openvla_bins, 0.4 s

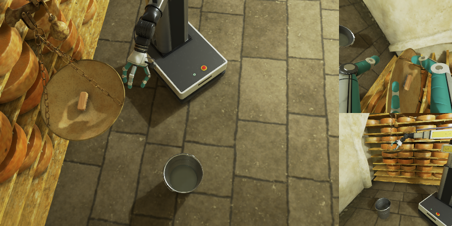R -168 -136 1393, -26 92 30, -89 -11 -44, 80, tips 0 -48 146, 41 24 147, -42 24 147. Camera 2384, -5 -39 -92

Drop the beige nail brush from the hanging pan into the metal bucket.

54 133 131 118 171 160 144 128 128 128 128 128 128 128 128 128
